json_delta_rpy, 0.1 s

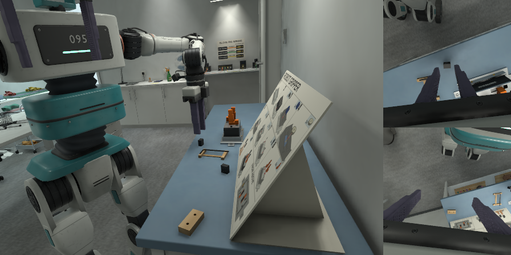R 300 -115 363, 0 0 -100, 0 100 0, 128. L 301 306 68, 0 0 -100, -22 97 0, 37. Base. Camera 811 -336 351, -62 72 -32, 78 62 -10

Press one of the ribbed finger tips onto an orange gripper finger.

{"left": {"position": {"x": 0.2, "y": 0.2, "z": -2.6}}}
